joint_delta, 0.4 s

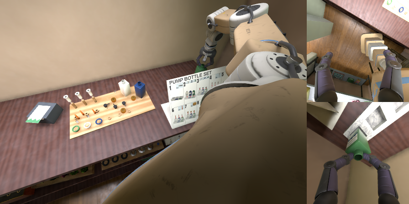R joints 97 76 -125 41 -61 11 50, 265 -787 975, 5 -25 -97, 98 20 0, 18, tips 0 -17 145, 0 18 146. L joints 154 29 -133 96 -84 52 -131, 355 311 1280, 0 0 -100, 0 -100 0, 126, tips 0 75 146, 0 -74 147. Torso joints 607. Base. Head -48 53. Camera 65 -58 1467, 40 -44 -80, -74 -67 0

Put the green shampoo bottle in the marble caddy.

R483508508517519498514485t500515494i500479491 B500500500
